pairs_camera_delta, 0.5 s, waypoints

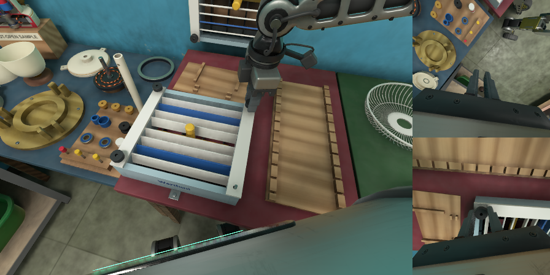R 115 -91 472, 0 54 84, 5 84 -54, 28. L -409 -33 214, 0 54 84, 23 82 -52, 13. Base. Head -13 57. Camera 439, 0 -54 -84

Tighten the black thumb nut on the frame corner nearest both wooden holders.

R: position x=+1 y=+0 z=+1 rotation rx=+0.0 ry=+0.4 rz=+0.7 grip=+9 | L: position x=+0 y=+0 z=+0 | base forward=+0 left=+0 turn_left=+0.0
